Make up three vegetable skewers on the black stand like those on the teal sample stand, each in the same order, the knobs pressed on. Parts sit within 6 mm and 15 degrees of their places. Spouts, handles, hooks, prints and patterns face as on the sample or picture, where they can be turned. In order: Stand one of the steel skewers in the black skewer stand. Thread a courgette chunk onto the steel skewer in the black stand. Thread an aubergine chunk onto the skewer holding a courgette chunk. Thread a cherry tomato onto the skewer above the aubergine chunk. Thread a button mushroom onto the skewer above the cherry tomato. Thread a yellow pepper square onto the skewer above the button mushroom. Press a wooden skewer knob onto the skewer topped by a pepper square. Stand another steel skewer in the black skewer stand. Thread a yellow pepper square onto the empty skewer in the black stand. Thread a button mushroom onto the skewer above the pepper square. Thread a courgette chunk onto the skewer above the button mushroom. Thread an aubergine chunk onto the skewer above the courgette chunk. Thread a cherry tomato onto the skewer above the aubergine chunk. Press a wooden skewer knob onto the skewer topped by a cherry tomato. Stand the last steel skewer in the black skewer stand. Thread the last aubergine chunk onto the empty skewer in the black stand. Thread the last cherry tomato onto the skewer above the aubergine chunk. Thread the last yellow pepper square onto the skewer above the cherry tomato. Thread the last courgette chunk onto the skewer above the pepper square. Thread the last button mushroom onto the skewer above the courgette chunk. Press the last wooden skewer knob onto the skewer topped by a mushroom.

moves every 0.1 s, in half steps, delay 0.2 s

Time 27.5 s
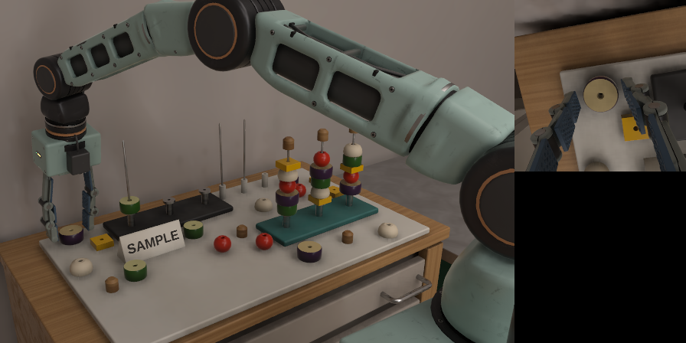C522 R416617479489599513574500567055e494522422

R500510500
hold
hold
R500500500500500500481
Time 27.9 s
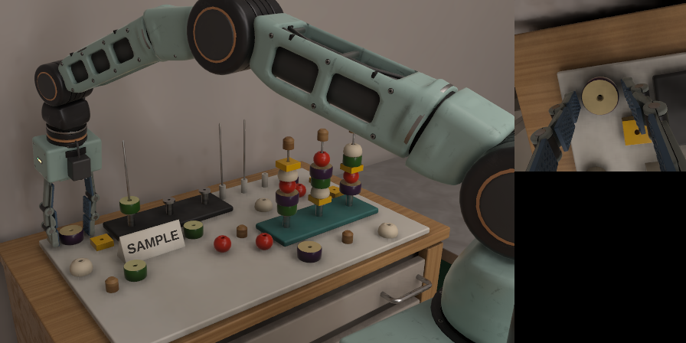C522 R416619479488599513574500567055e493523423

hold
hold
hold
hold
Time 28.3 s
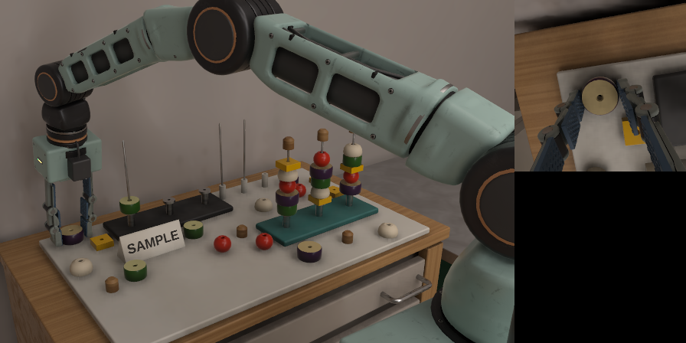C522 R416619479488599513574500567042e493523423

hold
hold
R500500500500498500496
hold
R500500500500500500500
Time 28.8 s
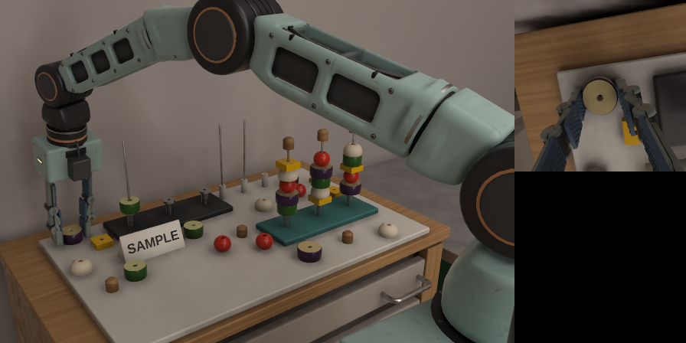C522 R416619479488599513574500567039e493523423

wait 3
R500486500
R502468501
R502444501
R504428502
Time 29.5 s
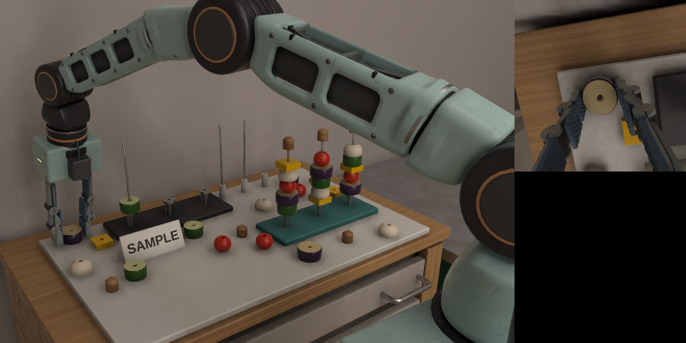C522 R416618479488599513574500567039e493523422

R505412503
R509404505500502500500
R515402506
R522406510498502499500
